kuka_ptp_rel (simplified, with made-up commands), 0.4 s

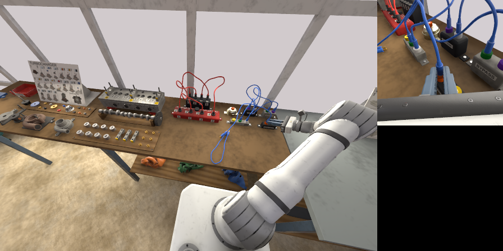R joints 43 57 81 65 80 -138, 627 -262 62, 47 78 -41, 85 -52 0, 11. Torso joints 494. Base. Head 10 50. Camera 0 163 671, 63 11 -77, 17 -98 0

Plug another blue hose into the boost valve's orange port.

PTP_REL {A1 0.00, A2 -0.25, A3 0.44, A4 0.47, A5 -0.25, A6 -0.34}
GRIP(25.6)
SET_torso({t1 0.9})
